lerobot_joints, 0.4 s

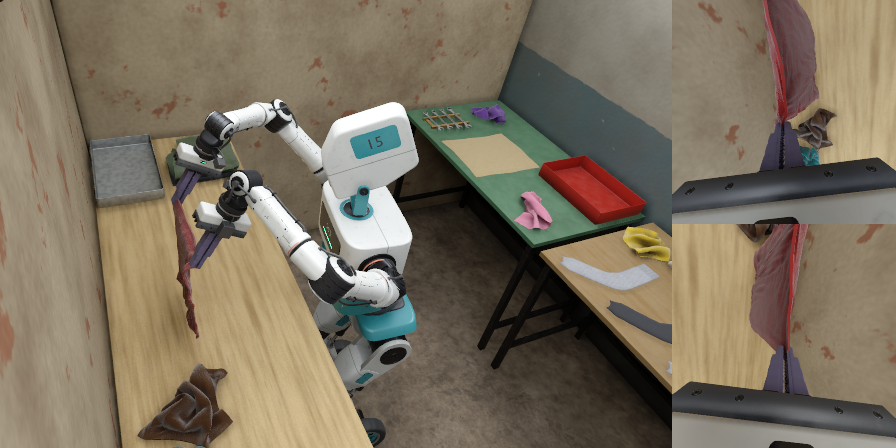R joints 138 22 -106 72 -69 84 -49, 574 -117 1192, 49 6 -87, 86 11 50, 4. L joints 134 25 -95 80 100 -96 -30, 542 141 1192, 49 6 -87, -86 -10 -50, 3. Torso joints 279. Base. Camera 550 1067 2134, -28 -70 -66, -96 27 11
{"right_j1.pos": 137.6, "right_j2.pos": 22.1, "right_j3.pos": -105.9, "right_j4.pos": 72.2, "right_j5.pos": -69.0, "right_j6.pos": 84.4, "right_j7.pos": -49.1, "right_grip.pos": 3, "left_j1.pos": 133.8, "left_j2.pos": 25.4, "left_j3.pos": -95.0, "left_j4.pos": 79.8, "left_j5.pos": 100.3, "left_j6.pos": -96.2, "left_j7.pos": -30.0, "left_grip.pos": 3, "t1.pos": 279.5, "forward.pos": 0.0, "left.pos": 0.0, "turn_left.pos": 0.0}

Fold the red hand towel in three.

{"right_j1.pos": 133.8, "right_j2.pos": 22.0, "right_j3.pos": -107.6, "right_j4.pos": 73.2, "right_j5.pos": -71.6, "right_j6.pos": 79.8, "right_j7.pos": -48.4, "right_grip.pos": 5, "left_j1.pos": 130.0, "left_j2.pos": 26.0, "left_j3.pos": -97.1, "left_j4.pos": 80.9, "left_j5.pos": 97.6, "left_j6.pos": -91.9, "left_j7.pos": -30.1, "left_grip.pos": 0, "t1.pos": 278.2, "forward.pos": 0.0, "left.pos": 0.1, "turn_left.pos": 0.0}
